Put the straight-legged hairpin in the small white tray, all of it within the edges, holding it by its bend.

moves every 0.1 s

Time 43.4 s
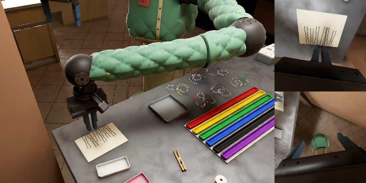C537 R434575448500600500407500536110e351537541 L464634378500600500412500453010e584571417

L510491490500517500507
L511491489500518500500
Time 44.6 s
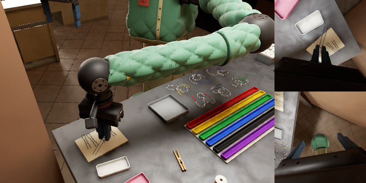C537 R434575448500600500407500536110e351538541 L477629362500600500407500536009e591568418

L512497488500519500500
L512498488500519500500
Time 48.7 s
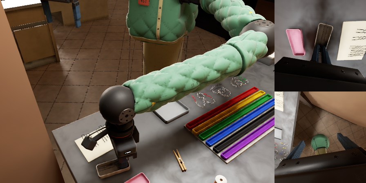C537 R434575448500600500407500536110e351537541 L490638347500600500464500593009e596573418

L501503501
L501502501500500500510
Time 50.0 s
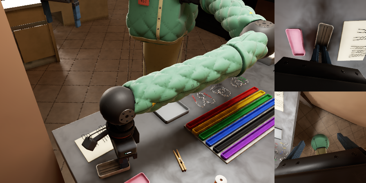C537 R434575448500600500407500536110e351537541 L490638347500600500464500593010e596573418

L501486501
L502478501500500500497
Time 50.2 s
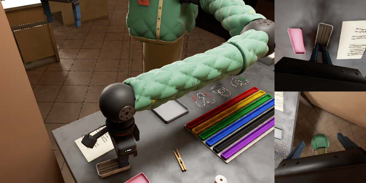C537 R434575448500600500407500536110e351537541 L490635347500600500464500593014e596572418

Re503503494 L504469502500500500527e494488499
L509462504e500485500
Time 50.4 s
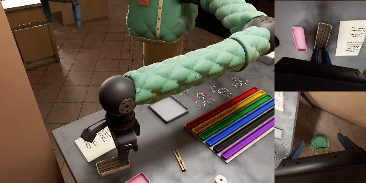C537 R434575448500600500407500536110e351537541 L491629347500600500464500593011e597569418

Re502504495 L514460506e506486500
L516468507e506490501
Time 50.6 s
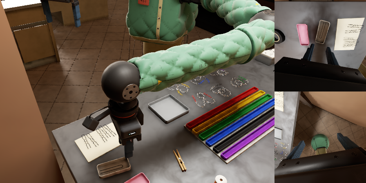C537 R434574448500600500407500536110e351536541 L494621348500600499464501593041e601564418

L514479506e504495501
L508488503e498498500
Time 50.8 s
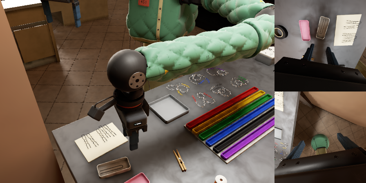C537 R434575448500600500407500536110e351537541 L496616350500600499464501593041e604562419

Le493503499
hold
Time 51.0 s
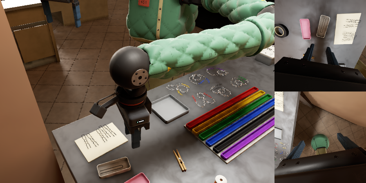C537 R434575448500600500407500536110e351538541 L497615350500600500464500593041e604562419

L500498501
hold
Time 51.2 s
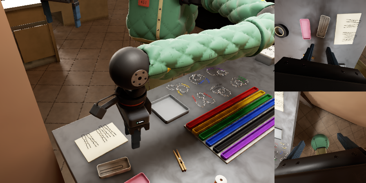C537 R434575448500600500407500536110e351537541 L497615350500600500464500593041e604562419

hold
hold
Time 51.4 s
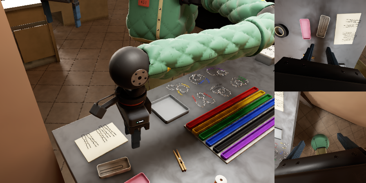C537 R434575448500600500407500536110e351537541 L497615350500600500464500593041e604562419

hold
hold
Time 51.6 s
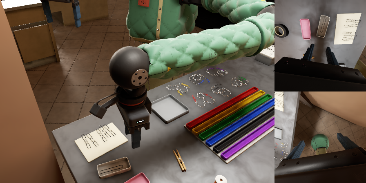C537 R435575448500600500407500536110e351537541 L497615350500600500464500593041e604562419

hold
hold
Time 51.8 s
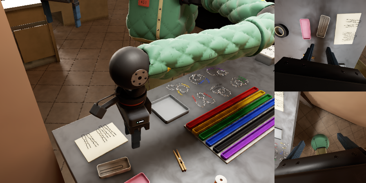C537 R434575448500600500407500536110e351537541 L497615350500600500464500593041e604562419

done
